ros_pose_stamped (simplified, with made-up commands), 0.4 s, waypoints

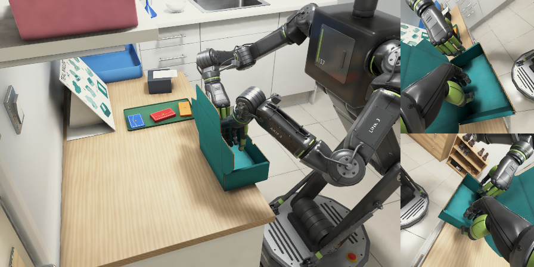R 426 -131 907, 0 -1 -100, -1 100 -1, 23, tips 15 28 124, 20 66 126, 4 66 125, -13 67 122, -27 69 109. L 435 35 911, -2 14 -99, -17 98 14, 24, tips 15 -28 124, 21 -67 125, 4 -67 125, -13 -66 121, -27 -69 109. Base. Camera 802 831 1589, -23 -78 -59, -95 31 -3
right_pose: {position: {x: 0.4261, y: -0.1306, z: 0.9070}, orientation: {x: 0.006, y: -1.000, z: 0.006, w: 0.001}}
right_gripper: {position: 0.0234}
right_thumb: {thumb_x: 0.0148, thumb_y: 0.0276, thumb_z: 0.1242}
right_index: {index_x: 0.0204, index_y: 0.0658, index_z: 0.1256}
right_middle: {middle_x: 0.0040, middle_y: 0.0661, middle_z: 0.1252}
right_ring: {ring_x: -0.0128, ring_y: 0.0668, ring_z: 0.1218}
right_little: {little_x: -0.0274, little_y: 0.0687, little_z: 0.1090}
left_pose: {position: {x: 0.4350, y: 0.0350, z: 0.9115}, orientation: {x: 0.086, y: -0.994, z: -0.069, w: 0.006}}
left_gripper: {position: 0.0241}
left_thumb: {thumb_x: 0.0151, thumb_y: -0.0276, thumb_z: 0.1243}
left_index: {index_x: 0.0210, index_y: -0.0667, index_z: 0.1254}
left_middle: {middle_x: 0.0036, middle_y: -0.0667, middle_z: 0.1250}
left_ring: {ring_x: -0.0126, ring_y: -0.0664, ring_z: 0.1210}
left_little: {little_x: -0.0269, little_y: -0.0692, little_z: 0.1094}
base: {forward: 0.0000, left: 0.0000, turn_left: 0.000}

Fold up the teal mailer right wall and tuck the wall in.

right_pose: {position: {x: 0.4257, y: -0.1425, z: 0.8794}, orientation: {x: 0.012, y: -1.000, z: 0.006, w: 0.001}}
right_gripper: {position: 0.0235}
right_thumb: {thumb_x: 0.0148, thumb_y: 0.0274, thumb_z: 0.1242}
right_index: {index_x: 0.0205, index_y: 0.0664, index_z: 0.1251}
right_middle: {middle_x: 0.0040, middle_y: 0.0660, middle_z: 0.1243}
right_ring: {ring_x: -0.0128, ring_y: 0.0667, ring_z: 0.1218}
right_little: {little_x: -0.0276, little_y: 0.0687, little_z: 0.1090}
left_pose: {position: {x: 0.4230, y: 0.1064, z: 0.8931}, orientation: {x: 0.018, y: -1.000, z: -0.004, w: 0.001}}
left_gripper: {position: 0.0243}
left_thumb: {thumb_x: 0.0152, thumb_y: -0.0277, thumb_z: 0.1243}
left_index: {index_x: 0.0210, index_y: -0.0668, index_z: 0.1255}
left_little: {little_x: -0.0270, little_y: -0.0690, little_z: 0.1094}
